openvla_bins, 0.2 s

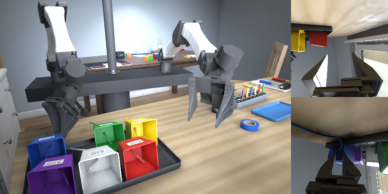R -264 122 612, -18 85 -49, 97 6 -25, 20. L 160 65 544, -55 56 -62, 81 17 -56, 75. Camera 364, -3 -94 -34

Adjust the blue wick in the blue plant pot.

128 133 129 129 128 128 68 128 128 128 128 128 128 254
